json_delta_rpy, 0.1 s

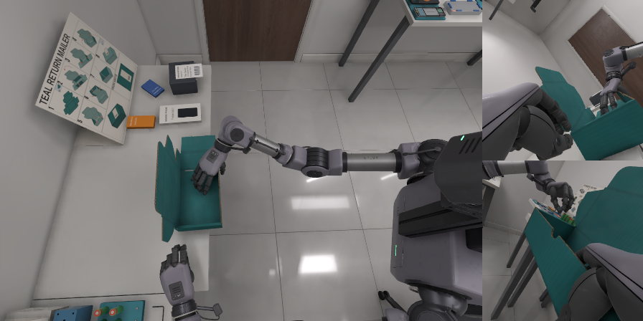R 693 -19 799, 1 30 -95, 33 90 29, 96, tips 15 -8 123, 26 106 124, 5 106 125, -16 106 121, -39 101 104. L 683 246 895, 39 -64 -67, -41 52 -74, 5, tips 15 -37 124, 21 -57 125, 5 -57 125, -11 -41 66, -27 -38 60. Base. Camera 528 241 1667, 9 -39 -91, -95 -30 3

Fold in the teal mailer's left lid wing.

{"right": {"grip": 0.88}, "left": {"position": {"x": 12.8, "y": 3.3, "z": -0.2}, "rotation": {"roll": -0.8, "pitch": -0.4, "yaw": 1.1}, "grip": 0.02, "thumb": {"thumb_x": -0.7, "thumb_y": 1.9, "thumb_z": 1.4}, "index": {"index_x": -0.1, "index_y": -1.1, "index_z": 0.3}}}
